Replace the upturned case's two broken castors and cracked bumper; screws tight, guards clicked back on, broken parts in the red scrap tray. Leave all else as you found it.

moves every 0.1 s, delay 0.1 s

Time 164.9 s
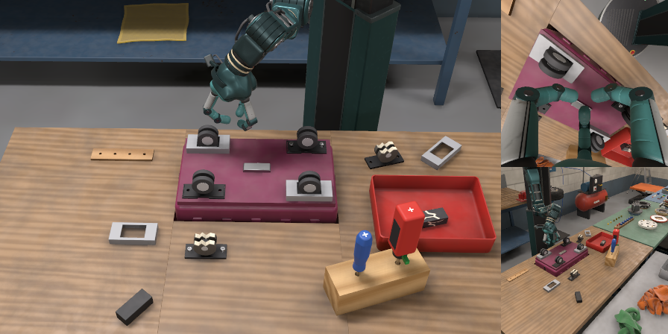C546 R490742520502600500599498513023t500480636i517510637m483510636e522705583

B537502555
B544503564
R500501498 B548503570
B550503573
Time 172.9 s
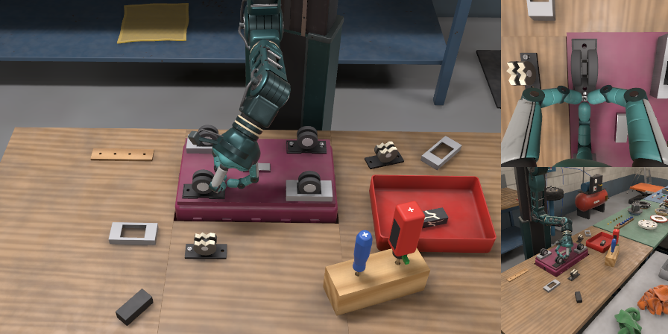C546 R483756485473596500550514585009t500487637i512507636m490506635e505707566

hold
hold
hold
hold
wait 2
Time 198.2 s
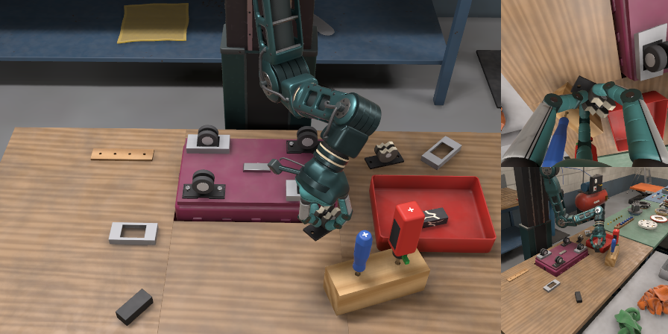C546 R533741449499600500574500567015t500499649i520512651m480511651e516705515

R548500525501486500500i463481472m537480471
R548502524501485500500i463481472m537480471
R548505522501485499500i463481472m538480471
R548508520501486499500i463481472m538480470
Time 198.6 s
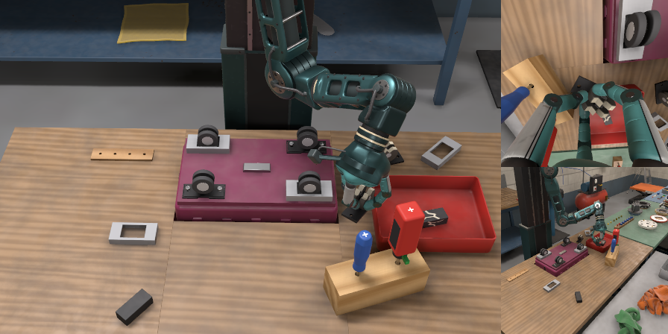C546 R553741460499600501559500581015t500499649i520512651m480511651e520705518

R549511517500486499500i463481472m538480470
R549514515500485499500t500517489i463481472m538480471
R549516514501485499500i463481472m538480471
R549517513501486499500i463481472m538480471
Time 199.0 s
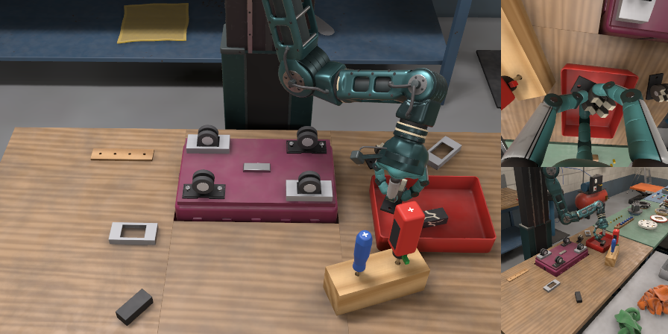C546 R573746468499600501540500592015t500499649i520512651m481511651e527704518

R549517513500486499500i463481472m538480471
R548518513500486499500i463481472m538480471
R548517512500486499500i463481472m538480470
R546517511500486499500i463481472m538480470
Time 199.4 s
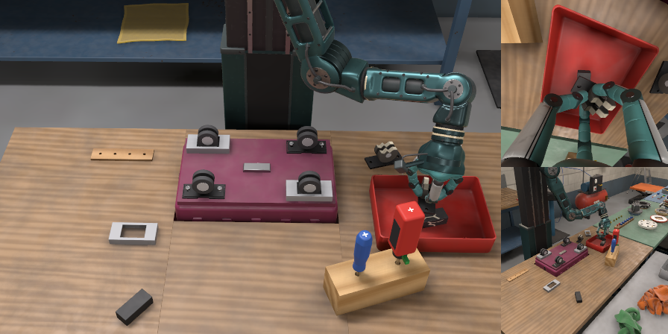C546 R594753474499600501520499598015t500499649i520512651m481511651e538700517

R537518510500489499500i463481472m538480470
R526519507501492499500i463481472m538480470
R513518503i462481471m538480470
R503514501i462481471m538480470
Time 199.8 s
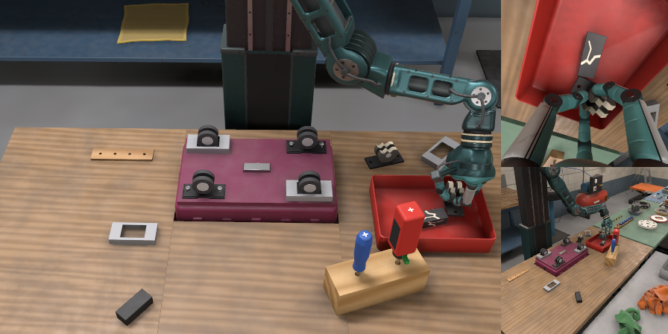C546 R610761478498600502503498600015t500499649i520512651m481511651e550694516

R499507500i462481471m538480470
Ri462481471m538480470
Ri462481471m538480470
Rt500517489i462481471m538480470
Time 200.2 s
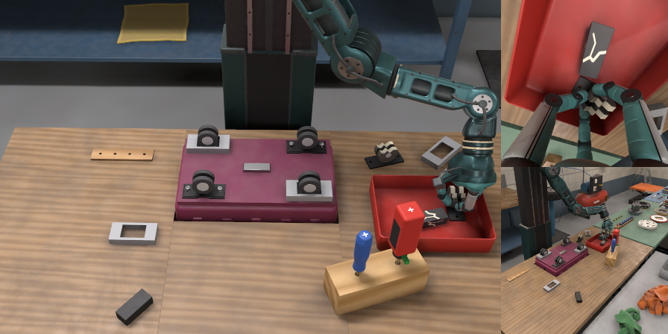C546 R611765478499600502503498600015t500498650i520512651m481511651e551693516

Rt500511493i473487484m527486483
R500500499499499500500t500503498i493497497m507496497
Rt500499500i501500500m499500500
R500500500t500499500
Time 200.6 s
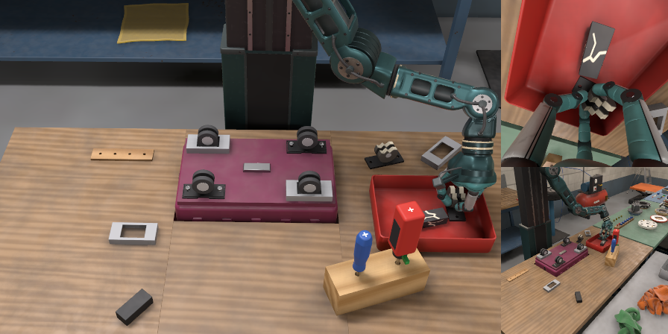C546 R611765478499600502502498600016t500498650i521512651m480512651e551693516

Rt500498500i501500500m499500500
Rt500498500i501501500m499501500
R500496500t500489500i506503500m494503500
R500485500t500477501i513507500m488507500
R497477503500499500500t500473502i516509501m484509501
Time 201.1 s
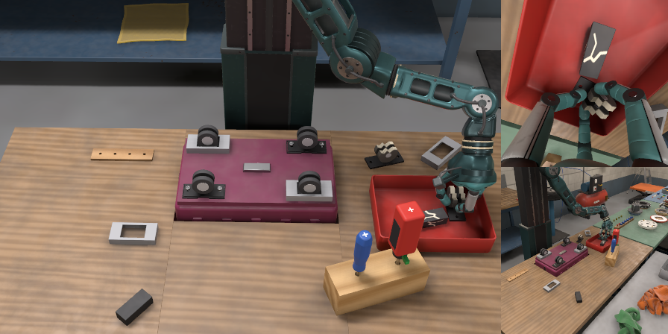C546 R611764478499600501502499600025t500493650i524514652m477514652e551693516

R489477513500494500500t500478502i513507501
R480481524500488500500t500487501i506504501m494504501
R474486532500484500500i501501500m499500500
R471490536500482500500i498499500m502499500
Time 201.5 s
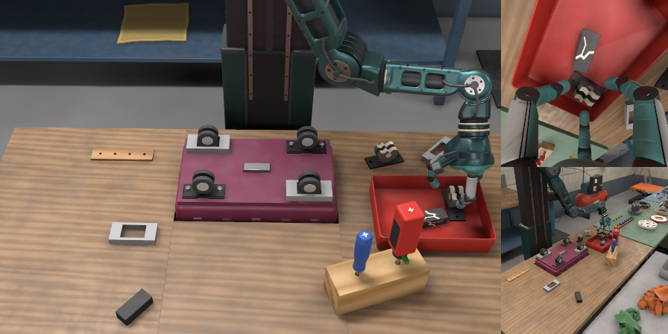C546 R607755483499600501493499600067t500464653i539523653m462522653e543698520

R470492538500481500500i497498500m503498500
R471493536500481500500i496498500m504498500
R473495533500481500500i496498500m504498500
R475497530500481500500i496498500
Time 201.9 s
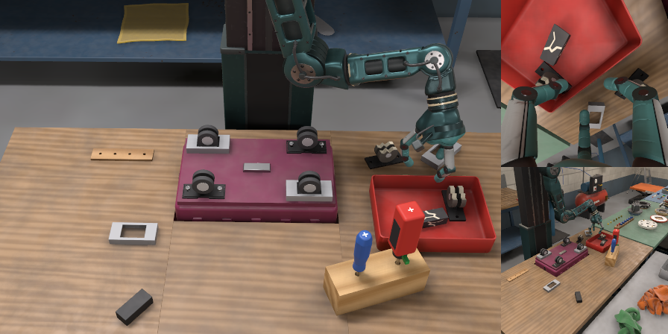C546 R595751498500600500467500594065t500462653i537521653m464521653e526705528

R475501531501482500500
R474505533501483500500
R475509532500485500500
R478510527500487500500
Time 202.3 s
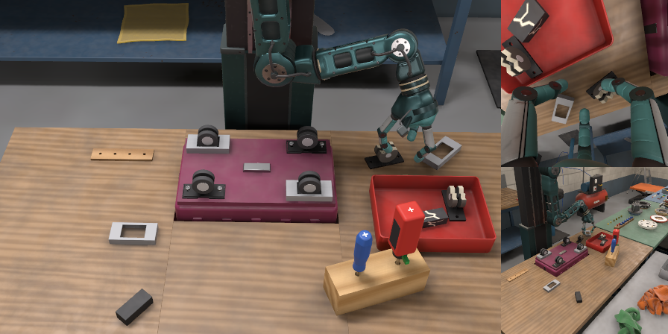C546 R584751512500600500443500582060t500462653i533519653m467519653e510707532

R484509519500491500500
R491507512501494500500
R497504505
hold
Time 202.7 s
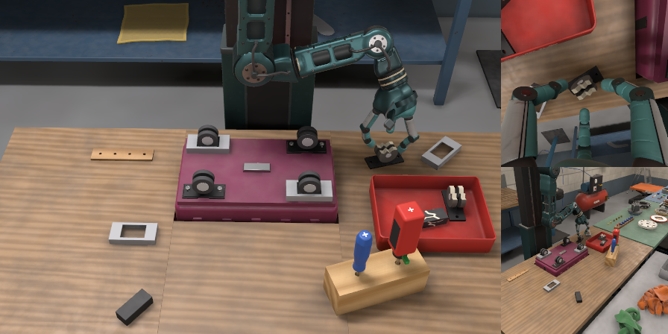C546 R577755521500600500431501573060t500462653i533519653m467519653e499707532

hold
hold
R499500500
hold
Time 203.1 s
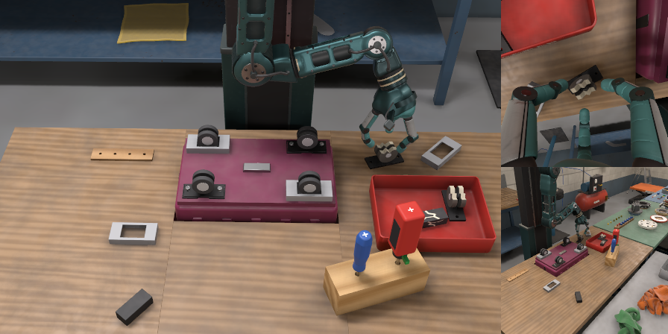C546 R577755521500600500431500572060t500462653i533519653m467519653e499707532

hold
hold
R500511501500498500500t500504500i496498500m504498500
R499522502500496500500t500505500i495497500m505497500
R499525502t500505500m505497500
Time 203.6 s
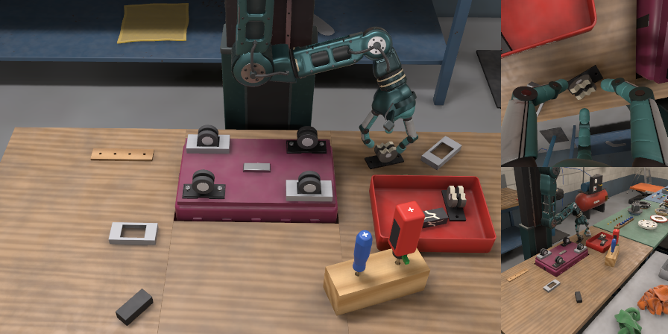C546 R577757521500600500430500572058t500463653i533519653m468519653e499707532

R500520501500499500500t500505500i495497500m505497500
R500512500t500505500i495497500m505497500
Rt500505500i495497500m505497500
Rt500505500i495497500m505497500
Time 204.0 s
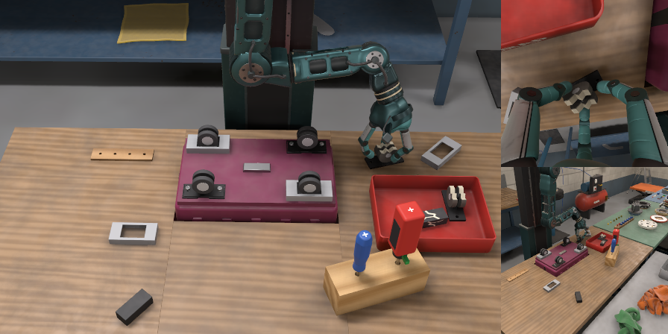C546 R576765522500600500428500570044t500470653i526515653m474515653e498707531

Rt500505500i495497500m505497500
R500500500t500505500i495497500m505497500
Rt500500499i495497500m501499500
Rt500506498i493496497m508495497
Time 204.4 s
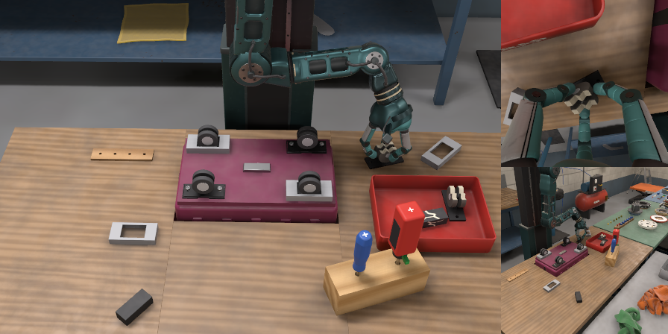C546 R576766522500600500428500570033t500474653i521512653m478513653e498707531

Rt500518492i479488488m523487487
Rt500529485i468482477m535480475
Rt500532482i466480473m538478470
Ri467481474m537478471
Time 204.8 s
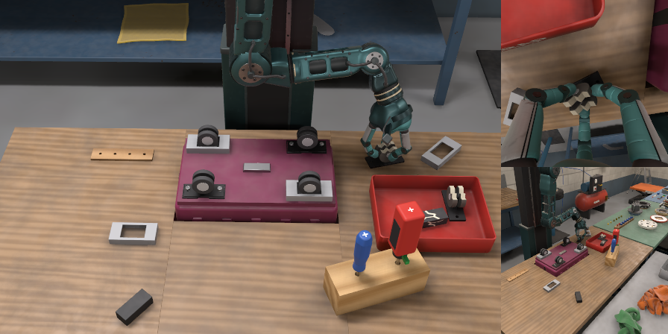C546 R576766522500600500428500570027t500476652i517510651m480511652e498707531

Ri468482475m537478471
Rt500530483i469482476m537478471
Rm537478471
R500498500
R502488498
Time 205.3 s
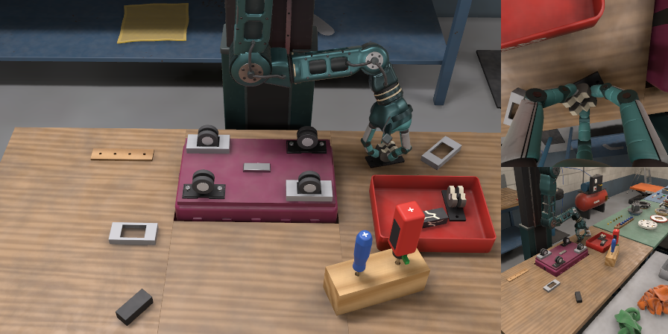C546 R576766521500600500429500570026t500477652i516509651m480511652e498707531

R504478495500501500500
R507476490499508500500m537477471
R509479486499515500500m537477471
R511480482500519500500i469482477m537477471
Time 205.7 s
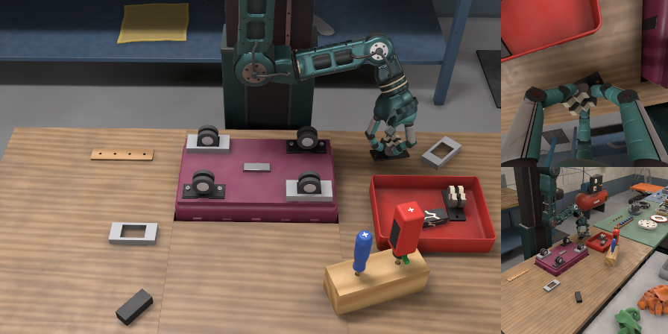C546 R578757519500600499434500575026t500477652i516509651m480511652e500707532

R512479480500519500500m536477471
R513478479499519500500m536477471
R512479479499519500500m536477471
R510482479500519500500m536476471
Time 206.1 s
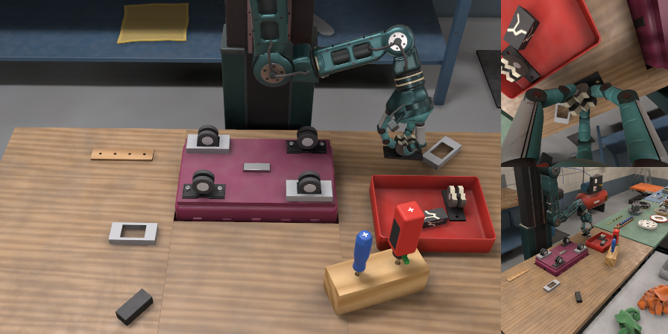C546 R584749510500600499458501591026t500477652i516509651m480511652e510707531

R508486479500519500500m536476471
R506491480499519500500m536476471
R503495479499519500500m536476471
R500500479499519500500m536476470
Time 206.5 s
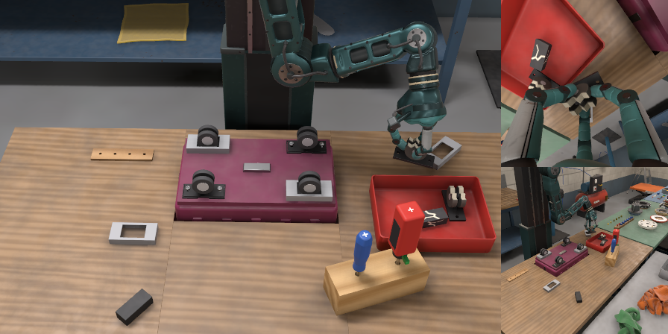C546 R587743501500600499485501599026t500477652i516509651m480511652e521706530

R497505478499519500500m536476470
R493511479499519500500m536476470
R491515478500519500500m536475470
R489518478500519500500m536475470
